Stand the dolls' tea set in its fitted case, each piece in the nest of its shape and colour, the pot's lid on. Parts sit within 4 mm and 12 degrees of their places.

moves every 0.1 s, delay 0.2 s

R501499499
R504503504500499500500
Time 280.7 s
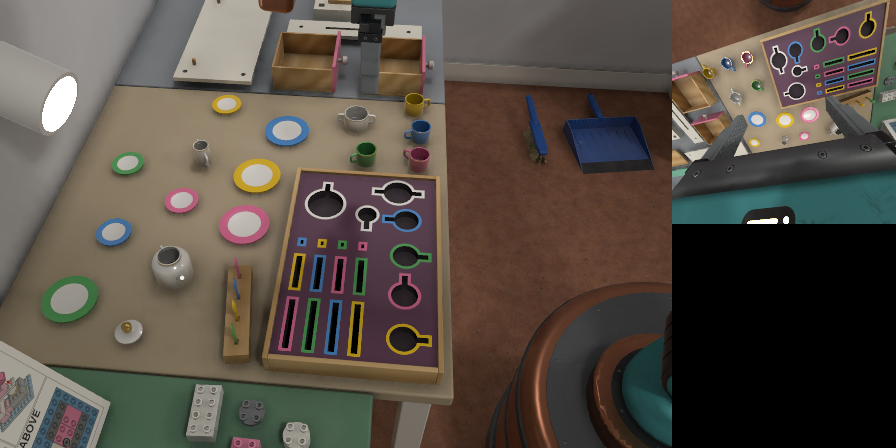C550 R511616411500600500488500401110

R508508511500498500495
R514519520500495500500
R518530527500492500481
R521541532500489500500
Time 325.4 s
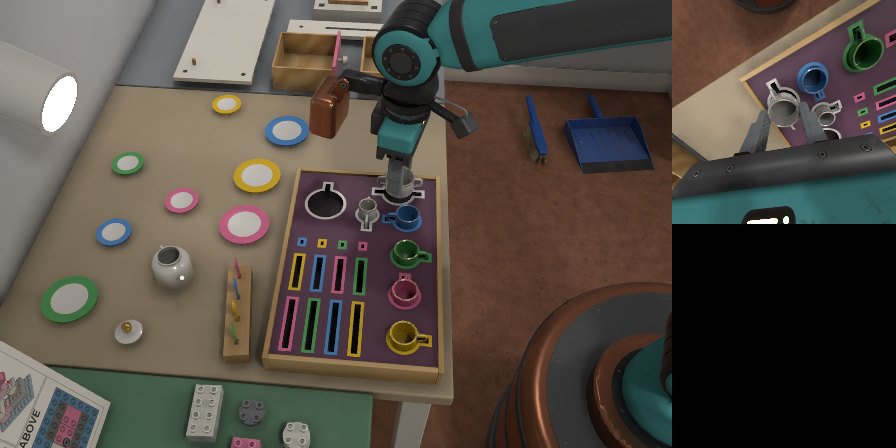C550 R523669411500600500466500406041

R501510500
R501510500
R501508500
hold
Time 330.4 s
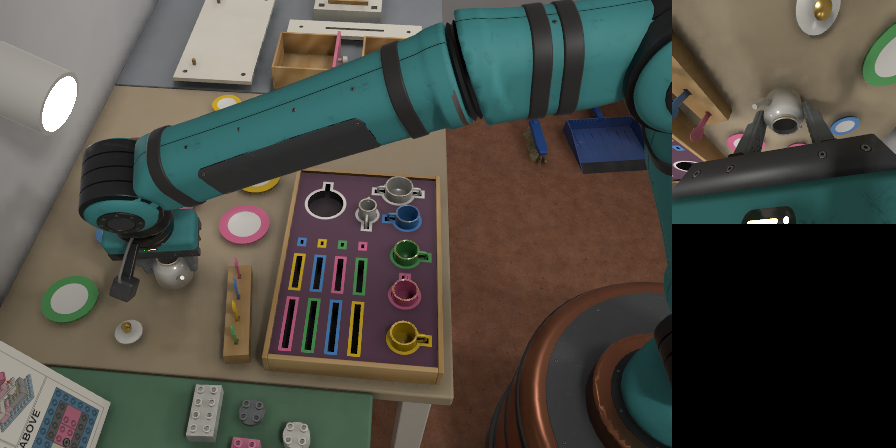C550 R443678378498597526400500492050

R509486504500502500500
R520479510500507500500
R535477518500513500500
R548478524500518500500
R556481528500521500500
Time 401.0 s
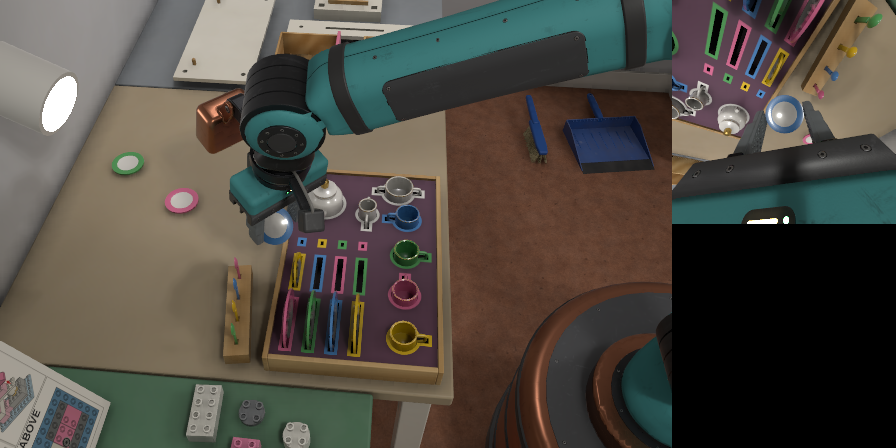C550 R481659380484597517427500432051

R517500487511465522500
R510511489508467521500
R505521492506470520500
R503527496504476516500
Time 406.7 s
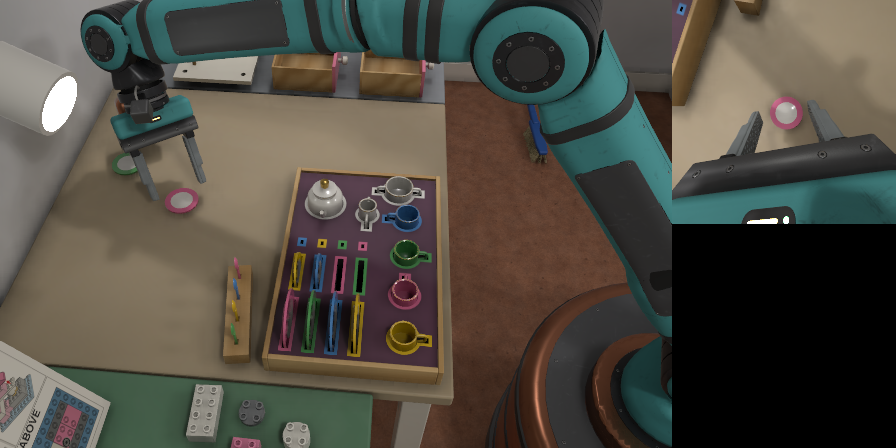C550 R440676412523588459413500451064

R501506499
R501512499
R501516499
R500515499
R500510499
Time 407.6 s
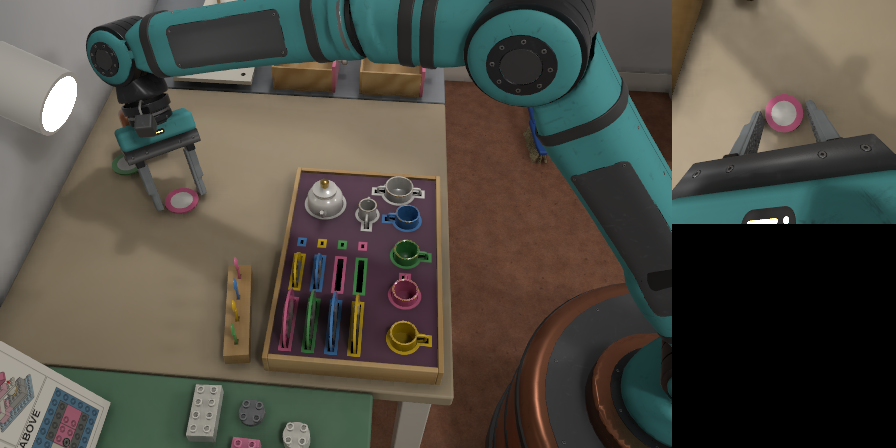C550 R439682412523588459413500451058

R501499499500500500489
hold
hold
hold
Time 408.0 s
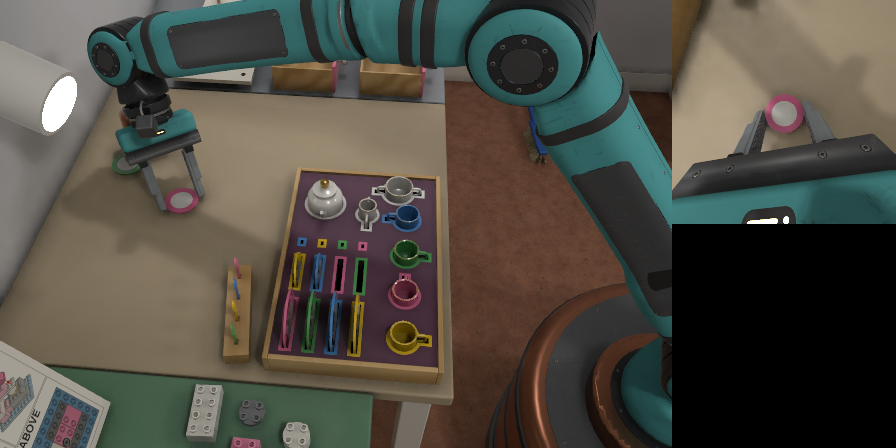C550 R440682411522588459413500451051

R501497499500500500494
R505488496502499501500
R511477492504496502500
R523468484510490507500
R534464477517484511500
R543463471521480516500
R547463468523478518500
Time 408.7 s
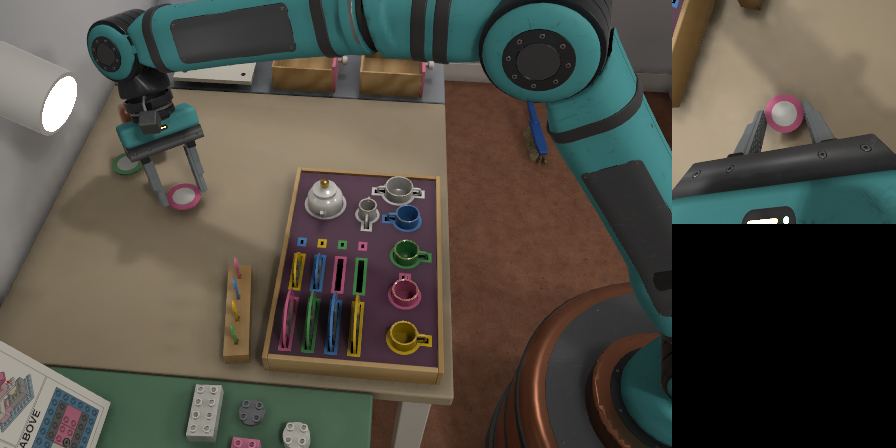C550 R444676409521591466416499446051

R550466467522477520500
R551469466521476522500
R552471466519476523500
R553473465518476525500
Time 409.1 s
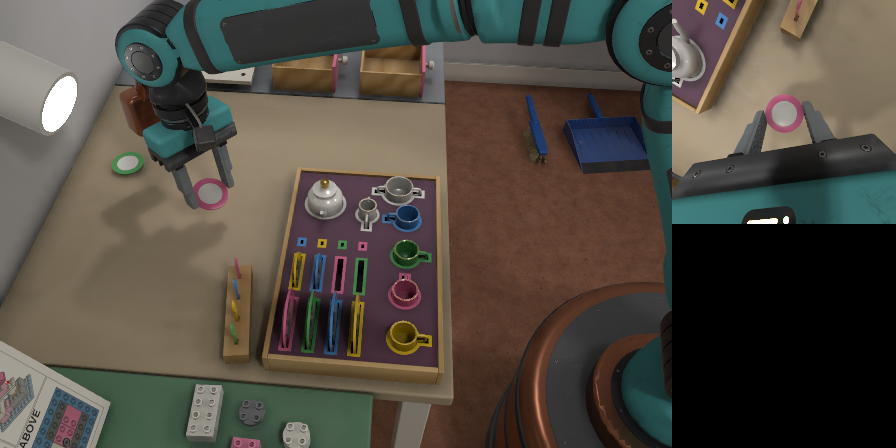C550 R459665399507600493432499427051

R554477464516477526500
R555481463514476527500
R556489463512476528500
R555497464511476530500
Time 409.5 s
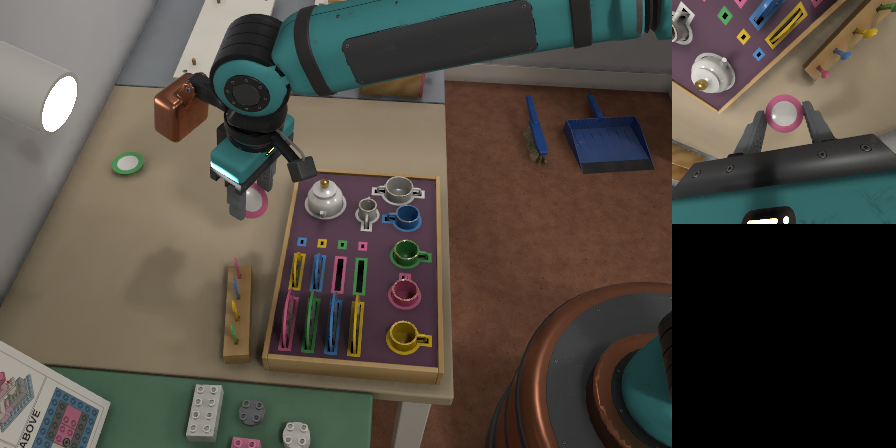C550 R473657389482598509451500413051

R550513467508476529500
R542527472506478527500
R529535481503484520500
R517535490502491512500
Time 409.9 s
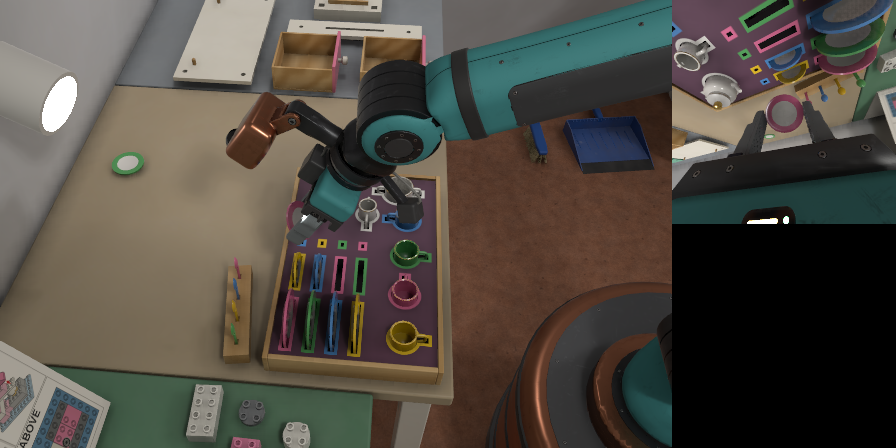C550 R491656377449585512477500403051

R508524496
R503513499
hold
hold
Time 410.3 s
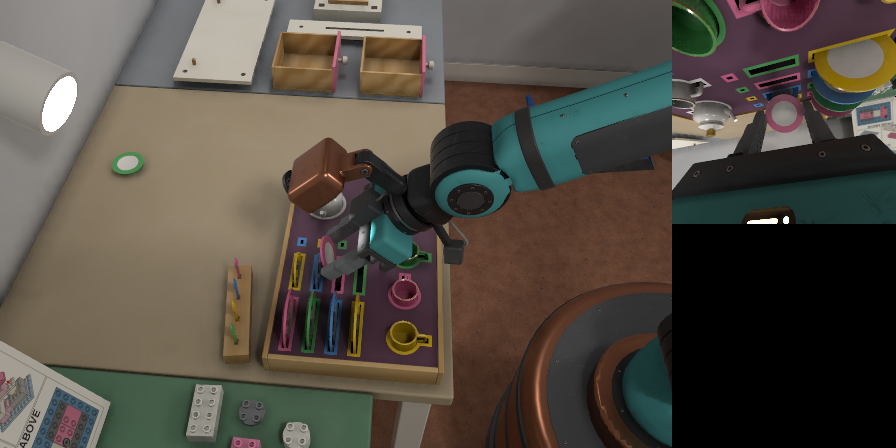C550 R498667373434575506491500400051

hold
hold
R501499500
hold
R501500501
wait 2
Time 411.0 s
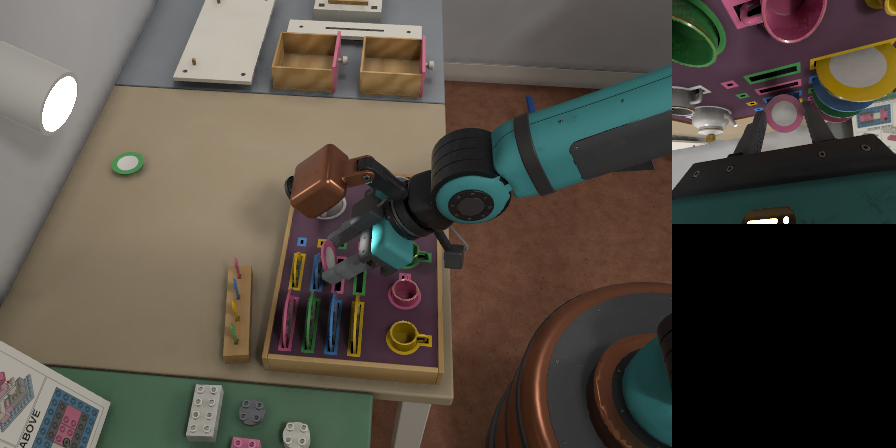C550 R498668373434574506491500400051

R501499500
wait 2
R502503499
R504506499
R505509499
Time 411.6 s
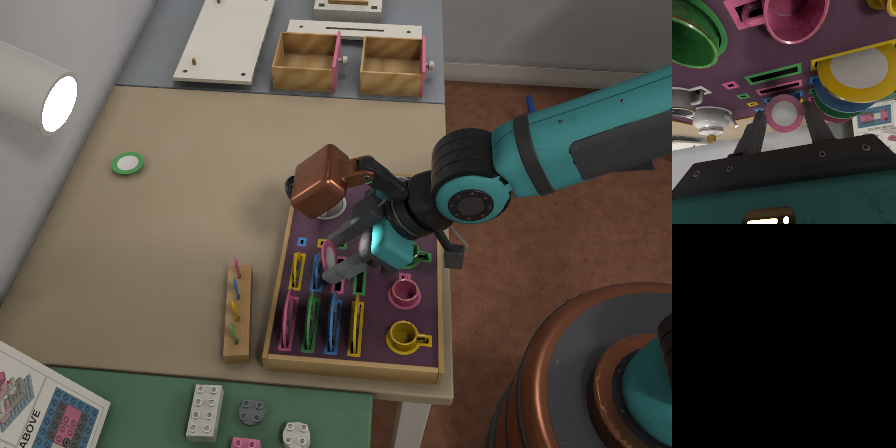C550 R498668373434574506491500400051

R505508499
R506505499
R508502499
R509501499
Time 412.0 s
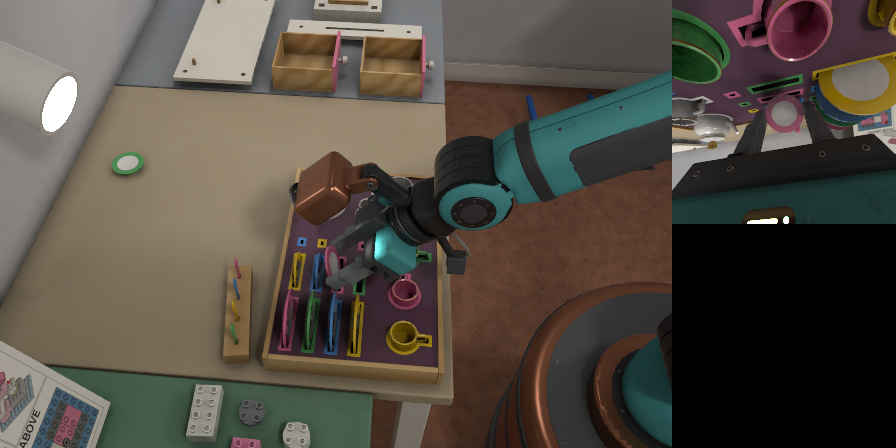C550 R499671373433574506491500400051

R509502499499500499500
R506504500499500492500
R503505500498500484500
R501506500497500474500
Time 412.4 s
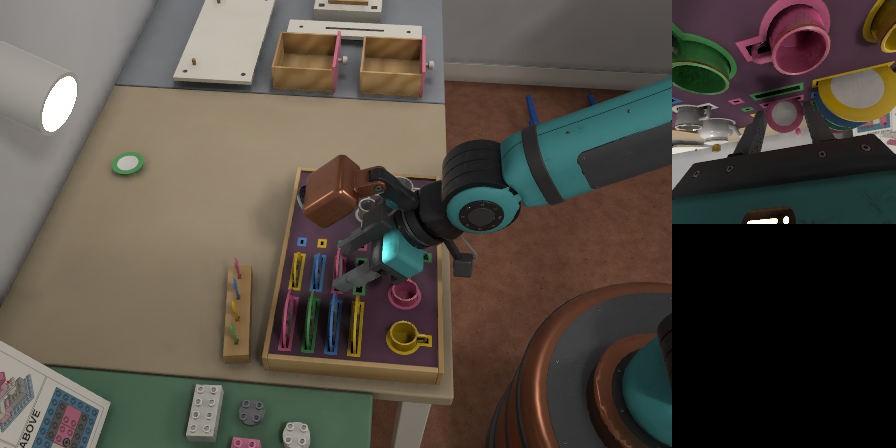C550 R502672372434575506491500400051

R500506500497500467500
R500504500496500462500
R501503500496500462500
R501501500497500472500
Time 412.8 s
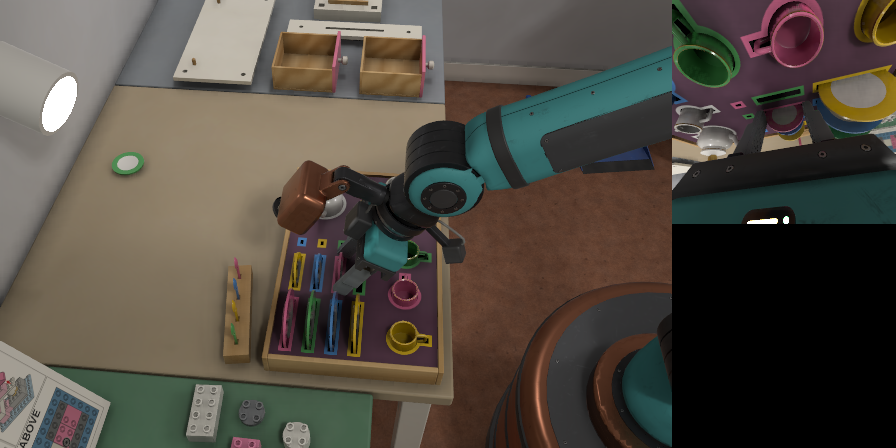C550 R502674372457590504491500400051

R501500500
R501499500500500494500
hold
hold
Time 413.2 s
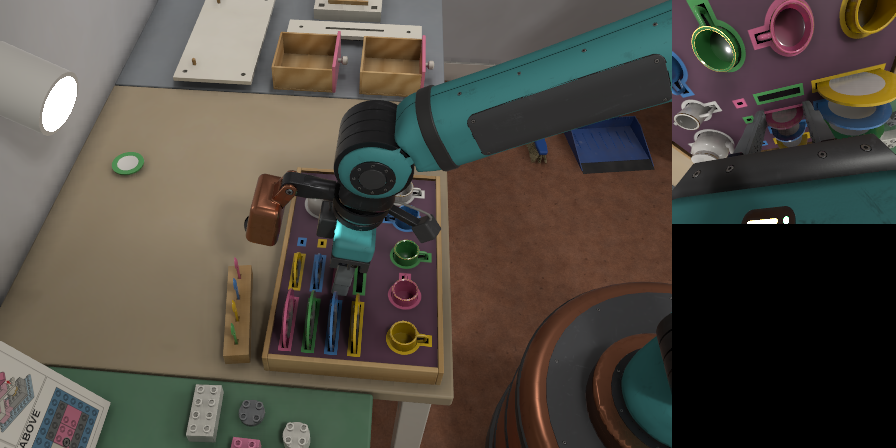C550 R502675372485599501491500400051

hold
R501499500500500500510
R501499500500500500507
hold
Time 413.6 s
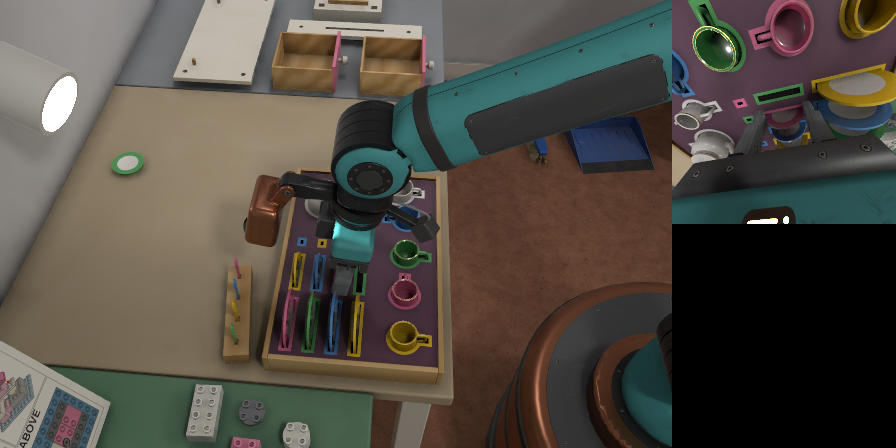C550 R502675372486599501491500400051

hold
R500493500
R500481501
R491471507499505498500
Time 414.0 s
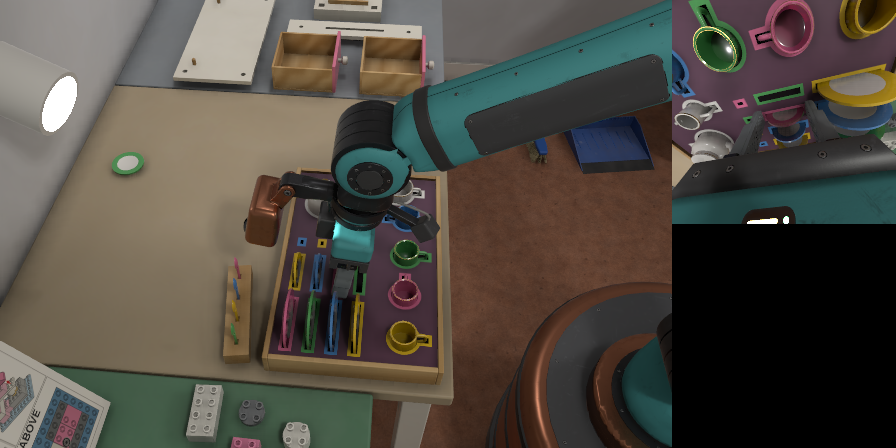C550 R502675372486599501491500400058

R477466517499512495500
R461471528498520492500
R451479535497525490500
R446487538496528489503
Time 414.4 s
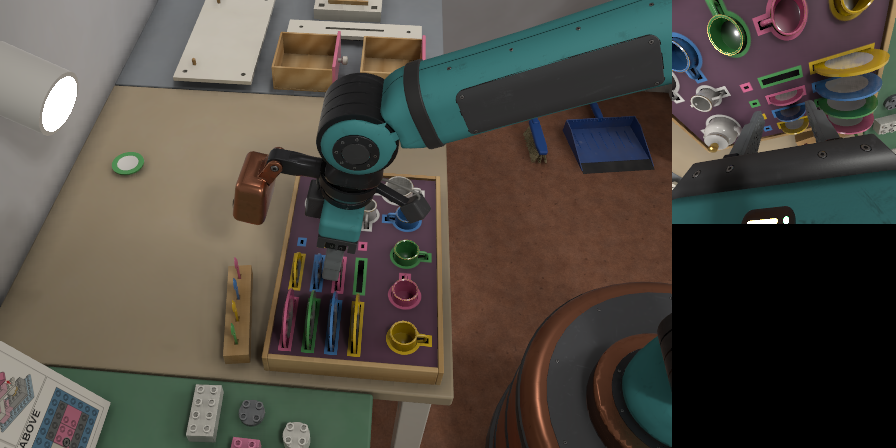C550 R496665377490600501481499402058

R443493539496529488500
R443497540495529489500
R442501541494529489500
R443503540493528490500
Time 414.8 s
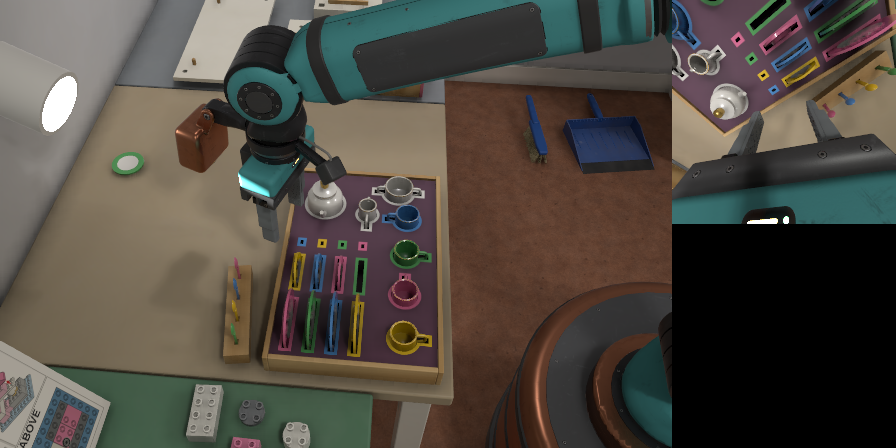C550 R480662387502600498454499411061

R442505540492528491500
R443506540492528492503
R443507540491528493500
R442508540491528493500
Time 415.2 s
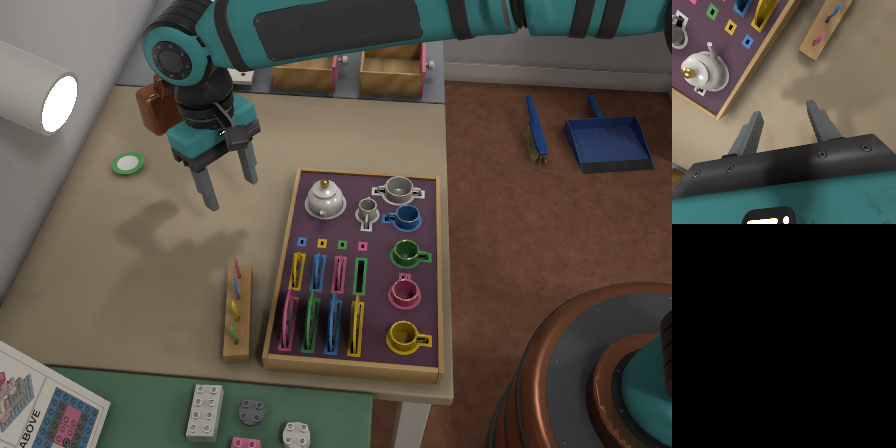C550 R459664402511598486426499433062

R442510540490529494500
R442511540489529495500
R442512540488530496500
R443513539488530497500
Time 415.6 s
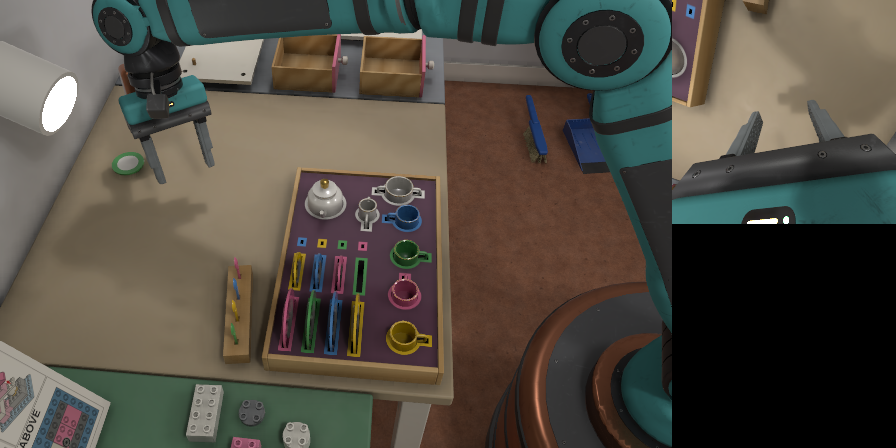C550 R442666413512596474410500457064

R444515538488529498500
R450516534489525499500
R459516527492518500500
R472513518495511500500
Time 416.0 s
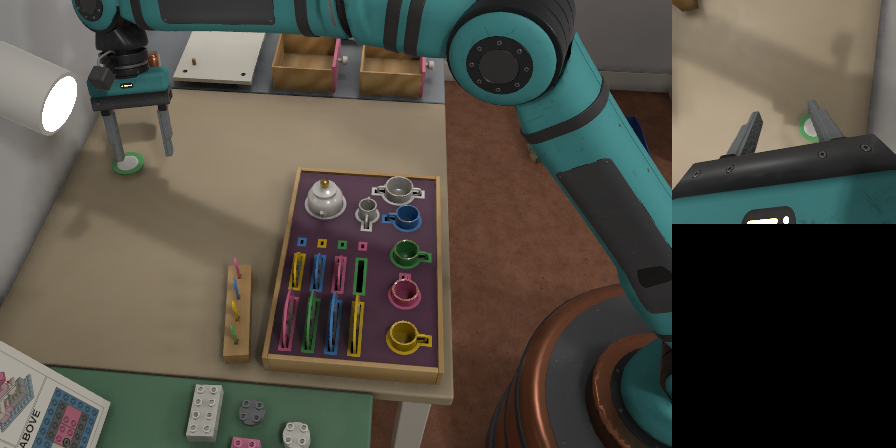C550 R423671426505591458401500488064

R485507509
hold
hold
hold
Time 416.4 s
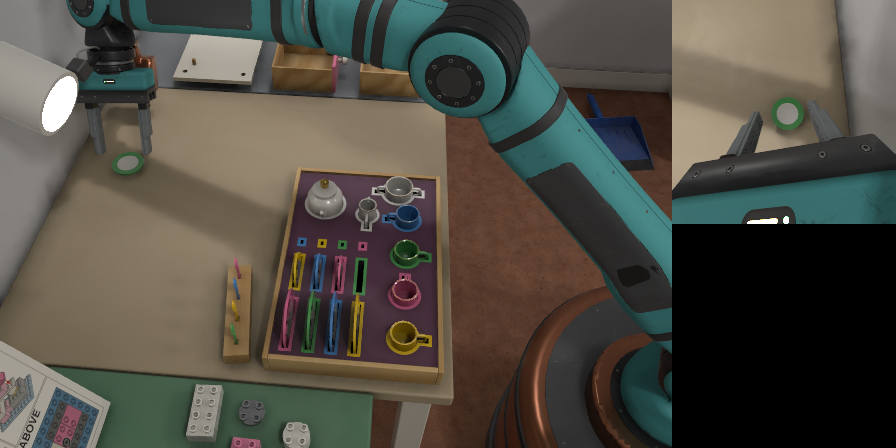C550 R414675432500588453400500501064

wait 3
R501498498
hold
hold
R500498499
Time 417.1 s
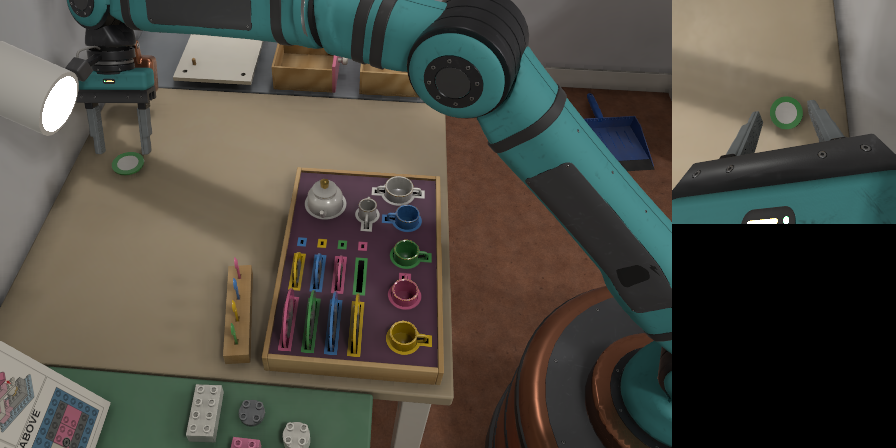C550 R414676432500588453400500501064

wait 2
R501498499
R501502499
R501509499
R501515500500501500500
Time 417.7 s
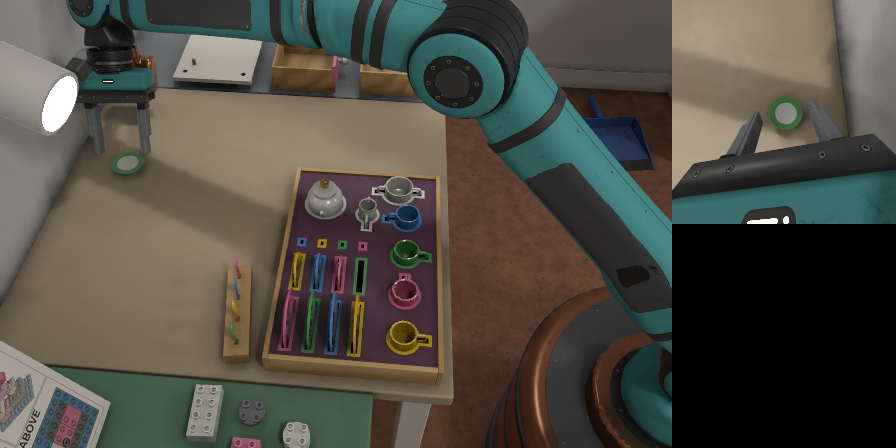C550 R414675432500588453400500501064

R501516500
R501513500
R501507499
R501503499500500500494
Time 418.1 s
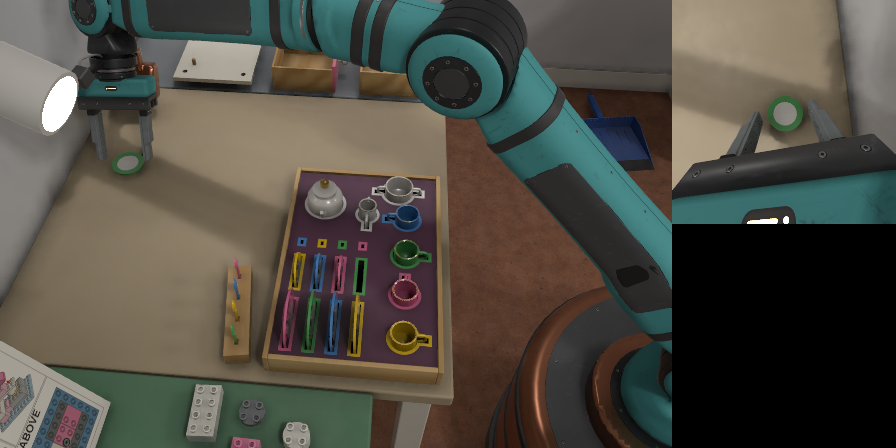C550 R414680432499588453400500502064

R501501499
hold
hold
R501498499501500500489
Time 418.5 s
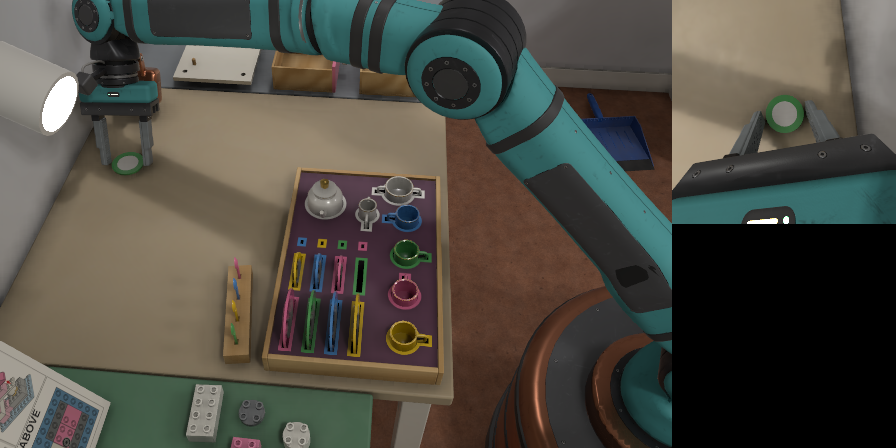C550 R414682432499588453400500502058

hold
hold
hold
R502492498500500501494
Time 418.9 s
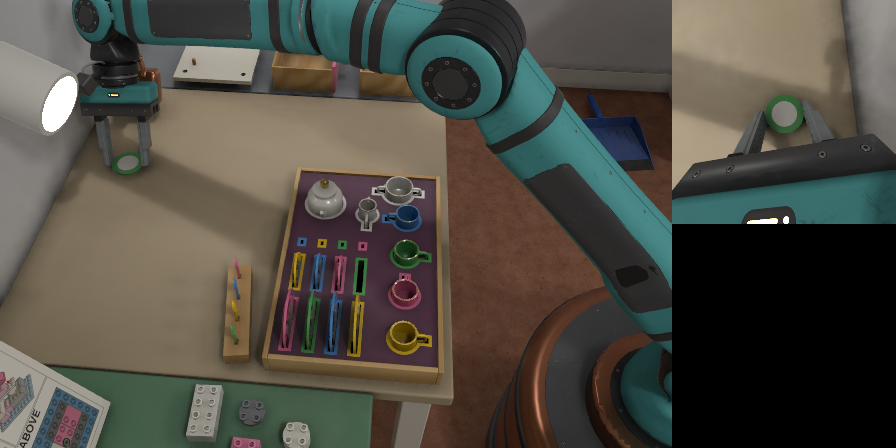C550 R414682432499588453400500502051

R504481497
R512469492
R524461484500500500500
R536459476
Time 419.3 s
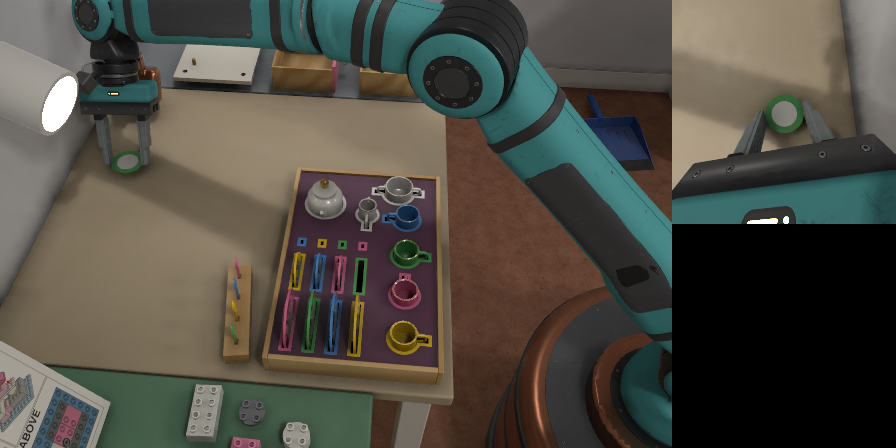C550 R414680432499588453400500502051

R545460470
R550464466502498500500
R554469464504495500500
R555473462509488500500
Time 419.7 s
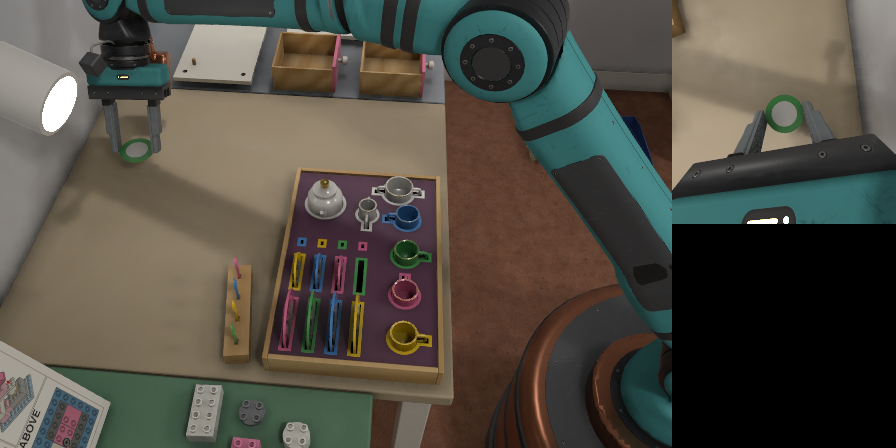C550 R424668426499588453400500502051

R556476462516480501500
R555478463521474503500
R555480463524470505500
R555483464525469507500
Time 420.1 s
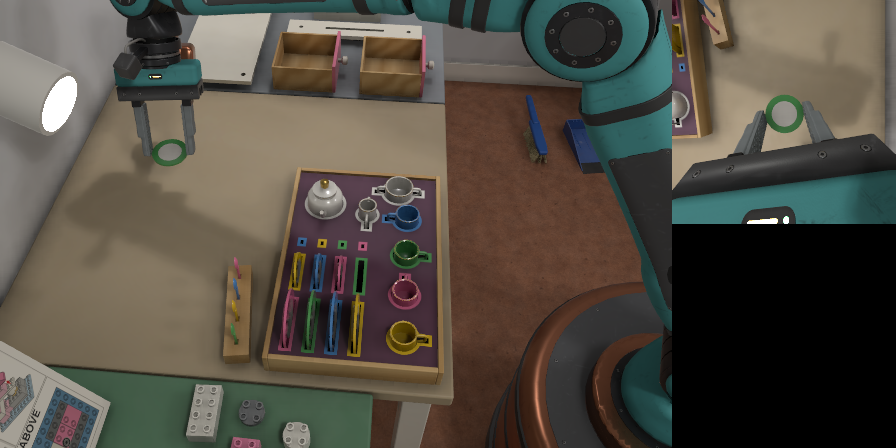C550 R441659414503592461400499491051

R555485464525469509500
R555487464524469511500
R555489464523468513500
R555492464521468516500
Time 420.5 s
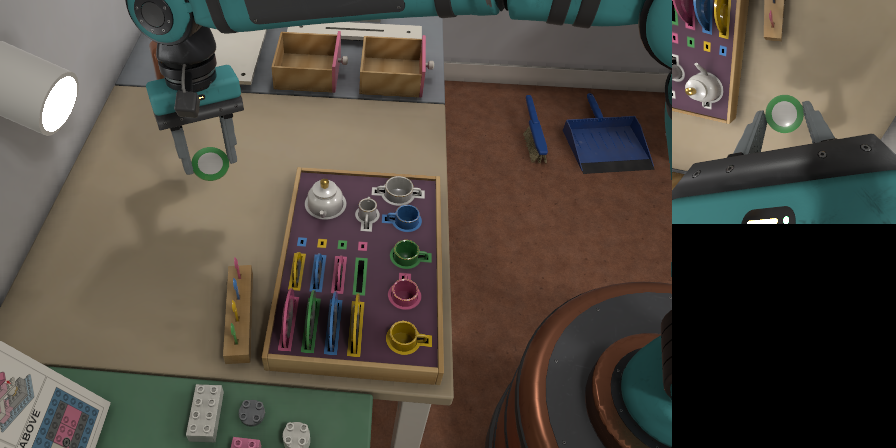C550 R458654403504599488409499458051

R555494464519468518500
R555497464518469520500
R554501464516468521500
R553506464514468523500
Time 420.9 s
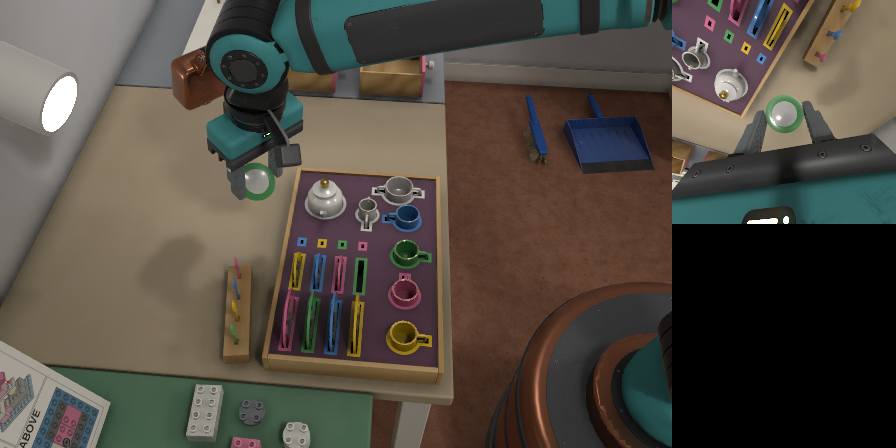C550 R476652391488599511430499429051

R552512466512467524500
R548520469509468525500
R542529472507470524500
R532535479504476520500
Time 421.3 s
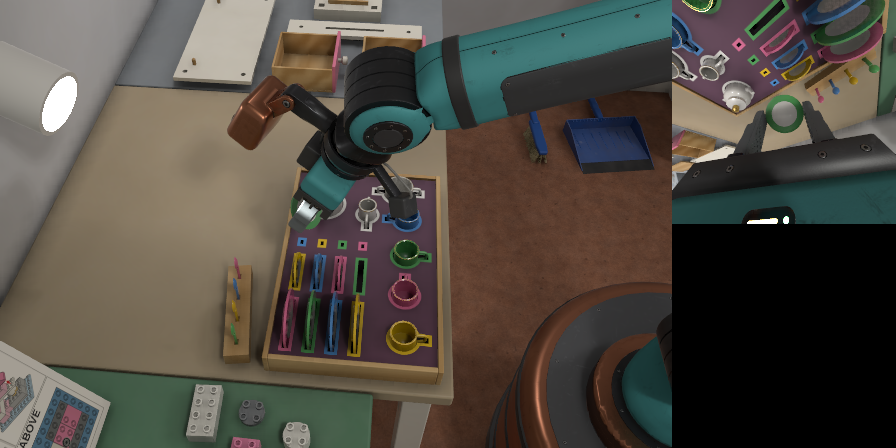C550 R493653380458589518460500408051

R521535488502484513500
R511528495501492507500
R505517499
hold
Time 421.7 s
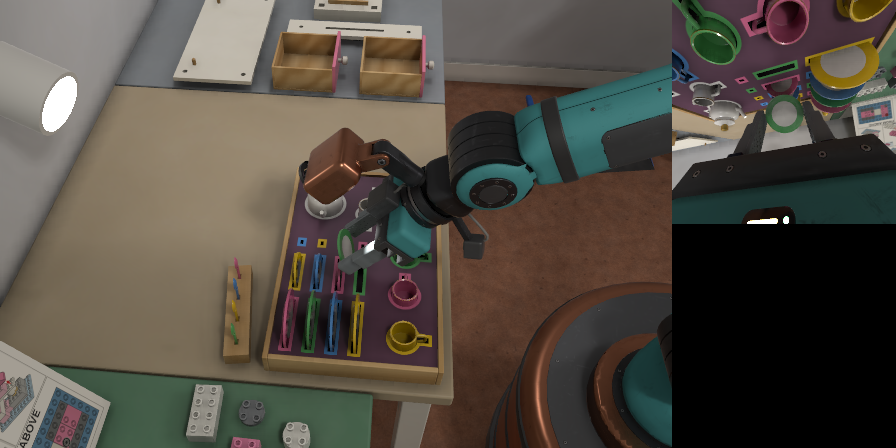C550 R505665372434575507489500401051

hold
hold
hold
hold
